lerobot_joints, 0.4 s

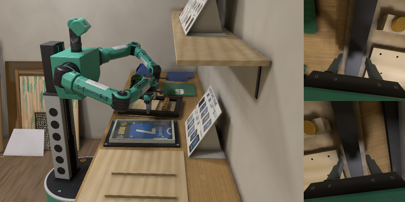R joints 75 15 -85 96 76 -92 79, 534 28 42, 0 0 -100, 2 -100 0, 62. L joints 95 60 -110 112 86 -74 54, 523 318 41, 0 0 -100, 2 -100 0, 62. Torso joints 599. Base. Camera 926 -1792 831, -19 91 -36, 98 20 -1
{"right_j1.pos": 75.3, "right_j2.pos": 15.0, "right_j3.pos": -85.2, "right_j4.pos": 96.3, "right_j5.pos": 75.9, "right_j6.pos": -92.4, "right_j7.pos": 79.4, "right_grip.pos": 56, "left_j1.pos": 95.3, "left_j2.pos": 60.0, "left_j3.pos": -110.3, "left_j4.pos": 112.3, "left_j5.pos": 86.4, "left_j6.pos": -74.5, "left_j7.pos": 53.6, "left_grip.pos": 57, "t1.pos": 598.7, "forward.pos": 0.0, "left.pos": 0.0, "turn_left.pos": 0.0}

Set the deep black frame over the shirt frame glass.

{"right_j1.pos": 75.3, "right_j2.pos": 14.9, "right_j3.pos": -85.3, "right_j4.pos": 96.3, "right_j5.pos": 75.9, "right_j6.pos": -92.3, "right_j7.pos": 79.1, "right_grip.pos": 56, "left_j1.pos": 95.3, "left_j2.pos": 60.0, "left_j3.pos": -110.2, "left_j4.pos": 112.4, "left_j5.pos": 86.3, "left_j6.pos": -74.4, "left_j7.pos": 53.6, "left_grip.pos": 57, "t1.pos": 598.8, "forward.pos": 0.0, "left.pos": 0.1, "turn_left.pos": 0.0}
